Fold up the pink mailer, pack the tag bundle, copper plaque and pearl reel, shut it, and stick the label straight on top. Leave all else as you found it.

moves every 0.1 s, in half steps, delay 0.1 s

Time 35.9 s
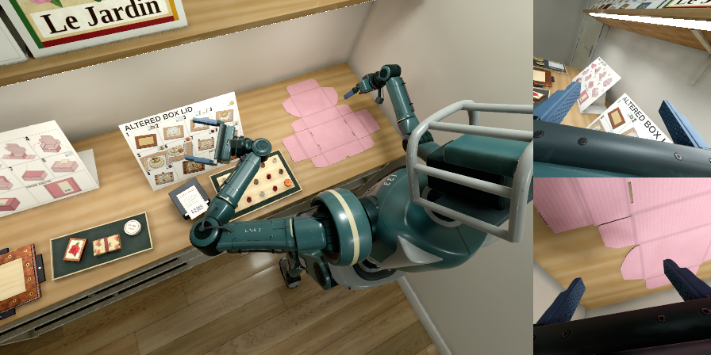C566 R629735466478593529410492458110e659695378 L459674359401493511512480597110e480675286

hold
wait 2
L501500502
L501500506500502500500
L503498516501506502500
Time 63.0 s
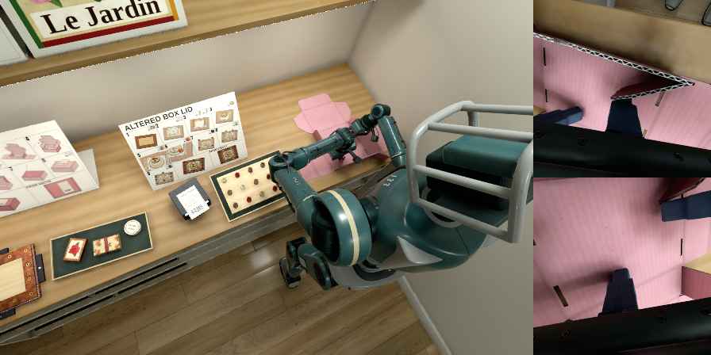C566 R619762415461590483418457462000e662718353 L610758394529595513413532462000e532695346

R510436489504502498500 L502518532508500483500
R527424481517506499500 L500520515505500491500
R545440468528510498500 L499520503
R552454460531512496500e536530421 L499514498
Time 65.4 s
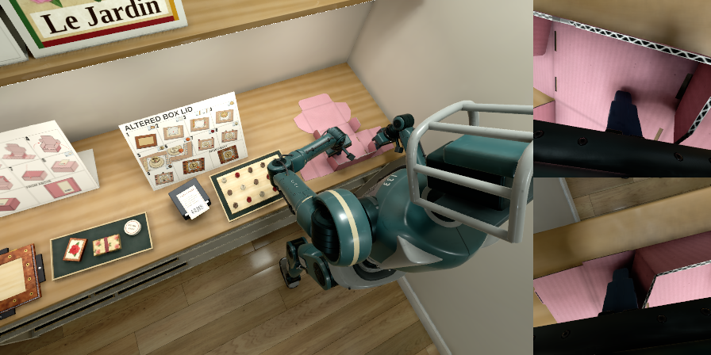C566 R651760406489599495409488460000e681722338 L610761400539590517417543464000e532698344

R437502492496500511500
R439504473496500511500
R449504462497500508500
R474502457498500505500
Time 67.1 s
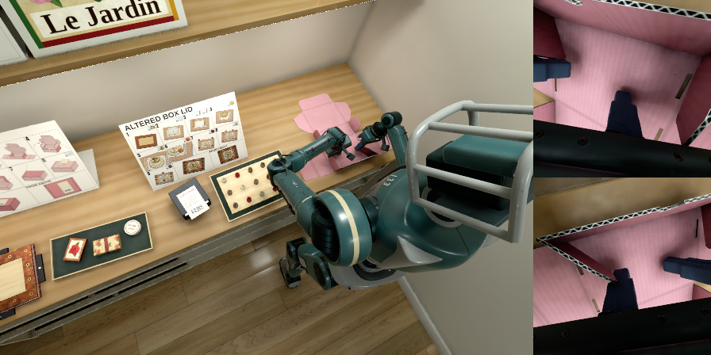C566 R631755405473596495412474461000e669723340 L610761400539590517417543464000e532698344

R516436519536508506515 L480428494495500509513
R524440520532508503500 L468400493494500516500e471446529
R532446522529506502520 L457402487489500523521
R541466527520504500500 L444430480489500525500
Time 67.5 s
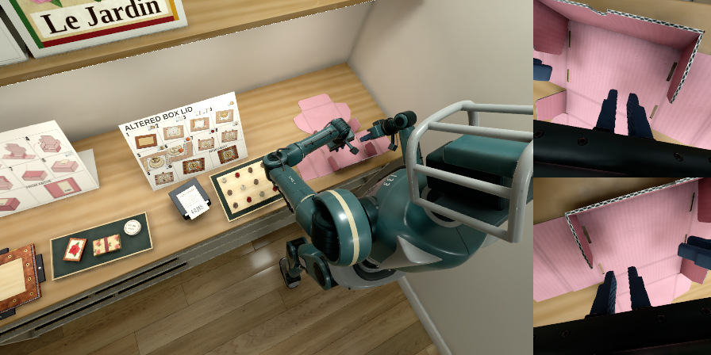C566 R634742410470593519411480460022e672724336 L606746399532594514414535462019e528692347

R550486532510502498516 L432460472490500522517
R562500538502500495500 L420486464490500520500
R572506542499500494509 L412498462491500518511
R582514544496500491500 L405512460493500514500e437486468
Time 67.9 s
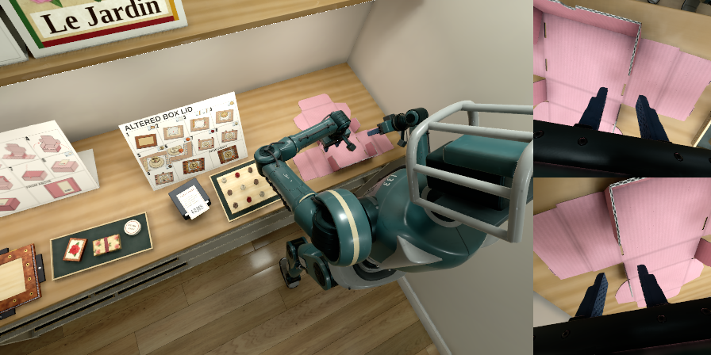C566 R646739417473593526410484460047e677723338 L591738393518598507410519460045e520685348

R588520543492500488506 L397520459494500511507
R591524544491498486500 L396524460496500511500
R586522542492498488500 L403524461495500509500
R555514528 L440516475
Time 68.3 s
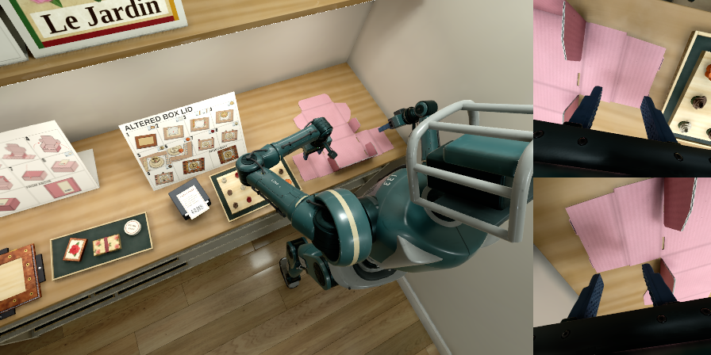C566 R664743426480596520409490459055e685718345 L570742384510599505409511460055e506683339

R520504510498500496500 L478506490
hold
R499502498
R499506498497500499500 L501506502
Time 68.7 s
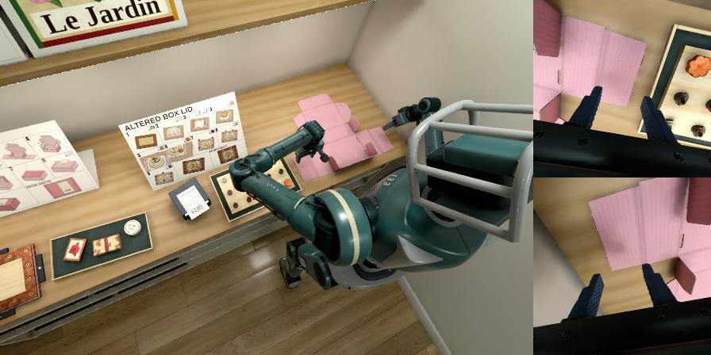C566 R669744429482597519409491459055e688716348 L565744382509600503409509460055e501682334

R503528497487500495500 L497536503
R505552497475500489500 L495566504500502500500
R505566497470500487500 L495574504500504500500
R505564497473500488500 L497560503e511518499
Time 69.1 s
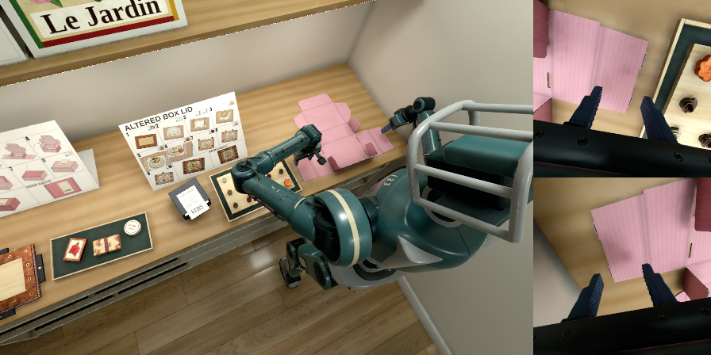C566 R670752428487599507409491461055e687715351 L564752383509600503409509461055e502685334

R504548498483500492500 L499542503
R502532499494500496500 L501526502
R500524500 L502520499
R499522498 L502518499
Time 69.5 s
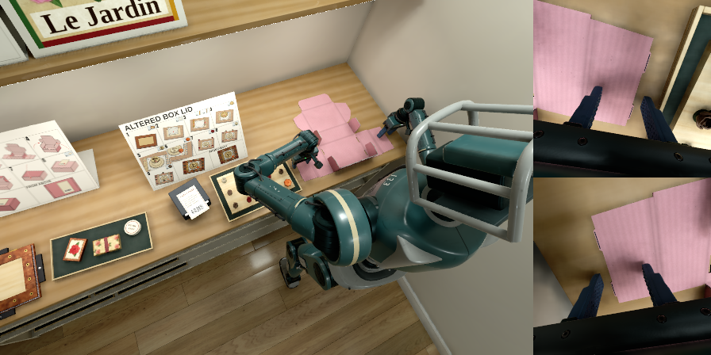C566 R670761428492600497408491462055e685713356 L564761383509600503408509461055e504688334

R499514498 L500512500
L500510500
hold
hold
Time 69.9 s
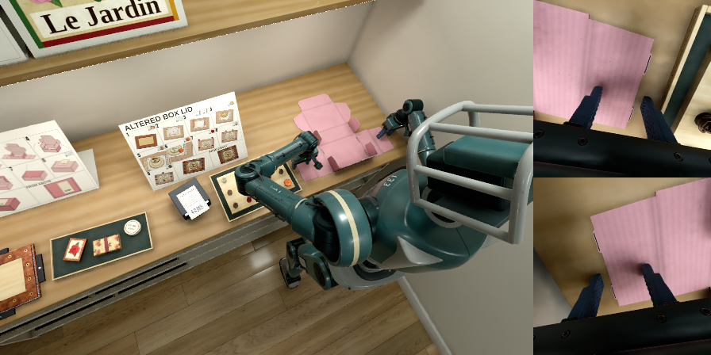C566 R670762428493600498408492461055e684713355 L564762383508600503408509461055e505689334

R489508496 L511506504
R479506492 L519504509
R472506487 L527504512
R472506487 L529502511
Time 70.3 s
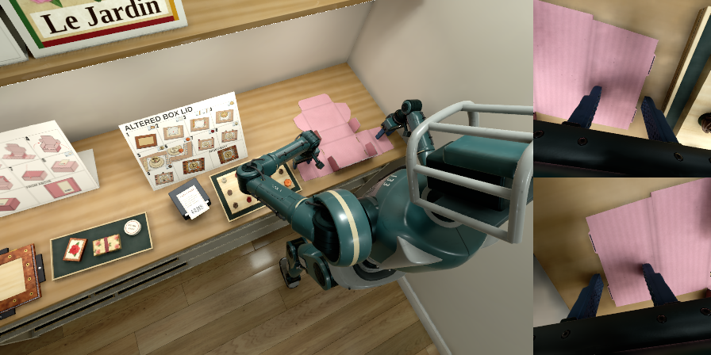C566 R669762427493600498408493462056e684714355 L566762384507600503408507461056e506689335

R481502491 L524500509
R484496494 L519494507
R484486494 L519484507504502494507
R481478493 L520472506
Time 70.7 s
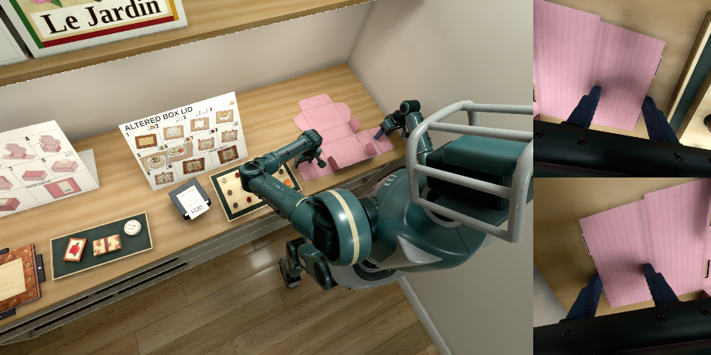C566 R667761426494600498408494462058e683715354 L567762385506600502408506461058e508690336

R479470492503500507507 L523462507
R473464490510500511500 L529456511
R465462486513500514500e491518471 L537454514
R458466482513500514504 L543458517503500492490
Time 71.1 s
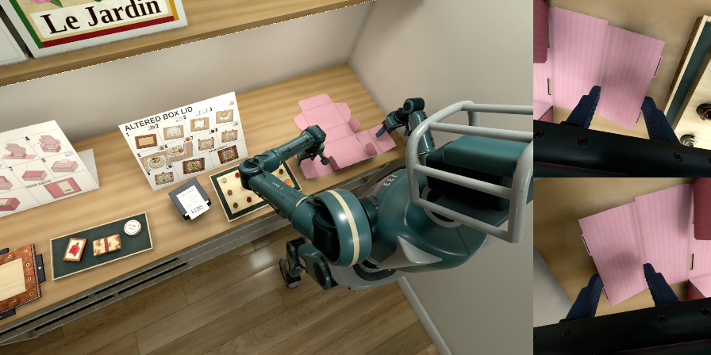C566 R666754426492600504408494462058e684715353 L569754385505600502408505461059e508688338

R453478480510500513500 L549470519
R451492479504500514490 L551484520504502489500
R448508478496500515491 L556502520506502484494
R445522477490498516491 L554516521506500484489e519510509
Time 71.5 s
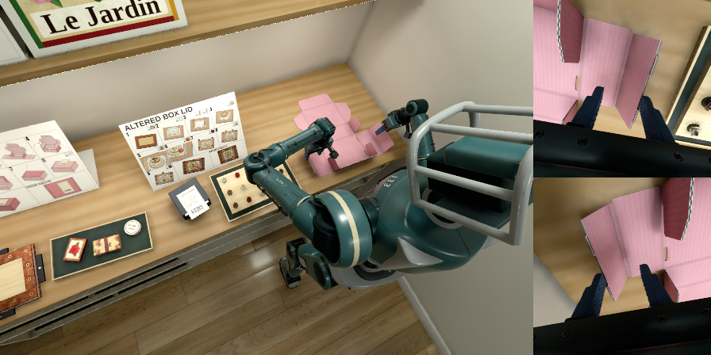C566 R659746423488598513408494462047e682718348 L576746388507600503408507461048e512685342

R445534477485498516500 L550532519506500484500
R449546480481498516496 L543542517505500482496
R459558484477496513500 L533554514504500485500
R473564488477496508500 L524560509502500490500
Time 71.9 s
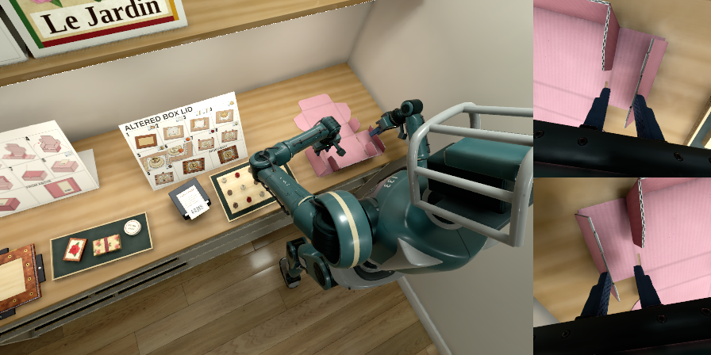C566 R648747418480598505409483462034e678719348 L586747392518598508409519462036e516686345

R477546493481496507500 L525540511504500489500
R483528492485496505500 L515530504505500491500
R489530496488498503500 L508530503504500494500
R496528500 L505530502
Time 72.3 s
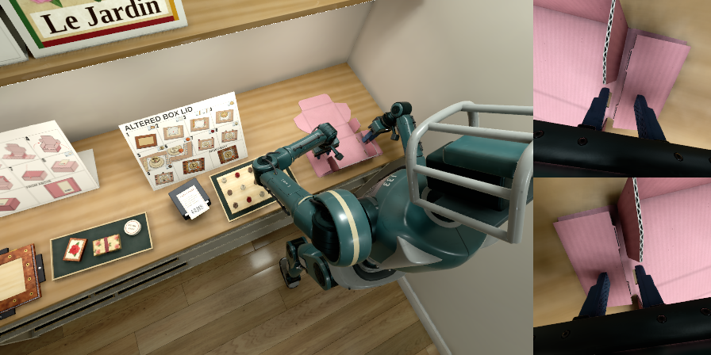C566 R645757417477597491411475462036e674719350 L590757394523597510411525462036e519692343

R498518501501500502497 L501520502
R500512500
hold
R500506500 L497506499
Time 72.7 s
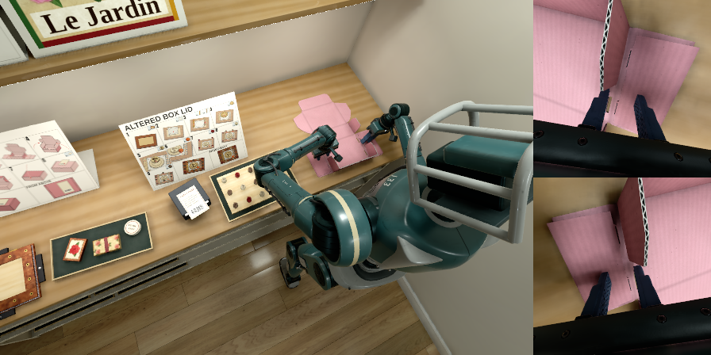C566 R644760417476597490411474463033e674719350 L590759394524597510411526463036e520693342

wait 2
R506480504505502502500 L492480497498500501500
R514456507513504500500 L484456494497500503500
R530444513523506498500 L471444489497500508500
R540448515527506496500 L462448485496500511497
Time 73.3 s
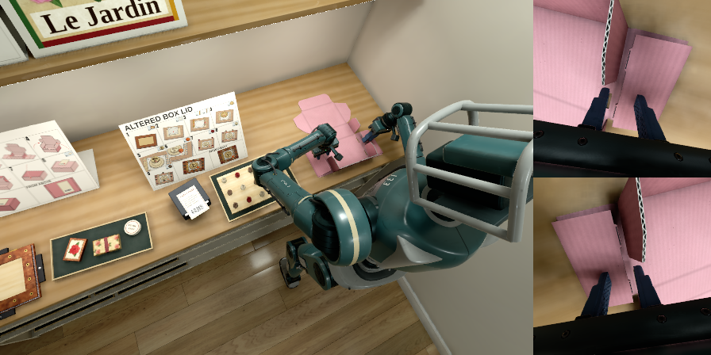C566 R646756417476597495411475463033e675719349 L589755393523597509411525462036e518692342

R549460519524504495500 L451460481495500513500
R549468521522502494500 L450466481493500514500e471470498
R533460514523504502500 L467458486e477470502
R508448507525504506500 L494448496498500501488e491474509
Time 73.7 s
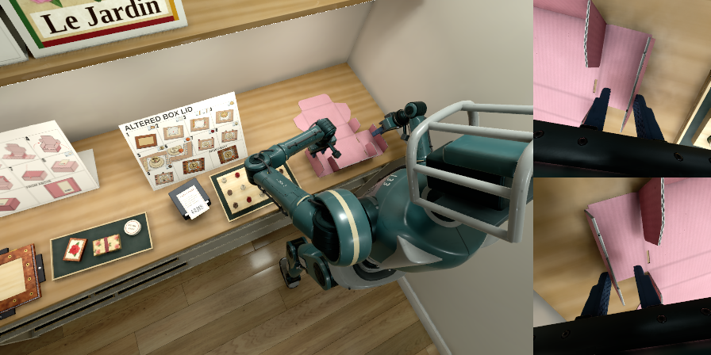C566 R655747421479597513409485462033e681719346 L580746390514599506409516462033e512686342

R470462521515502500500 L530462513503500497500e515488517
R440486541502500490500 L561482527507500490486
R423498553496500486500 L576496535509498487500
R421498554495500485500 L577496537511498486488
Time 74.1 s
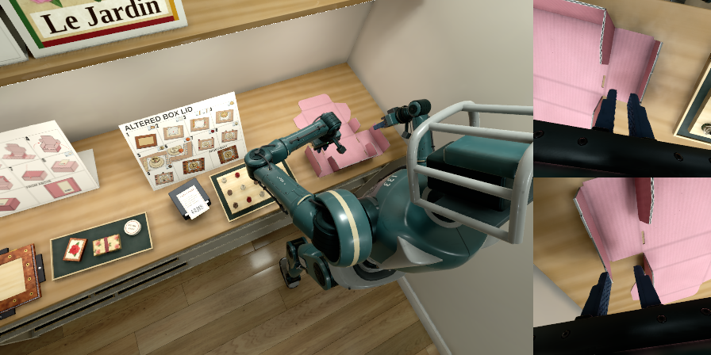C566 R650739426479595523408489462033e679719348 L584738392517598508409518462012e514683345

R422496551495498485500 L578494535512500488500
R428496549495498485500 L572494533510500489500
R455498532498500490500 L547496520507500490500
hold
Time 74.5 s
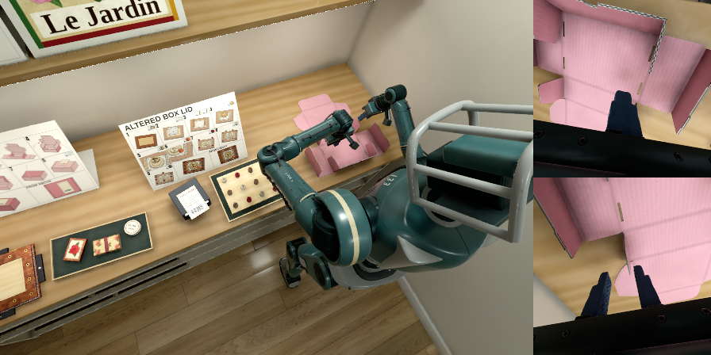C566 R634739437490598519408498461033e667712362 L600737399525596515412529463000e524686349

R498500501 L502500499
hold
hold
hold
